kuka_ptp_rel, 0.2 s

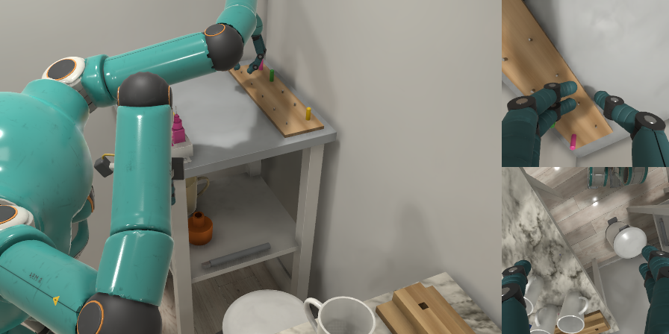R joints 123 75 -37 127 130 -115 4, 331 -184 191, 0 0 -100, 0 100 0, 126, tips 0 -75 146, 12 74 147, -12 74 147. L joints 137 28 96 87 -105 -98 -97, 457 540 98, -1 -1 -100, -98 19 0, 20, tips 0 19 146, 12 -18 147, -12 -18 147. Torso joints 312. Base. Camera 467 -889 847, 1 80 -60, 100 0 2

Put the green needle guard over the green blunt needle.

R: PTP_REL {A1 0.38, A2 -0.09, A3 0.03, A4 -0.20, A5 0.20, A6 -0.19, A7 0.13}
L: PTP_REL {A1 -1.28, A2 7.21, A3 2.95, A4 -13.62, A5 1.22, A6 0.92, A7 0.28}
L: GRIP(20.2)
SET_torso({t1 -1.8})
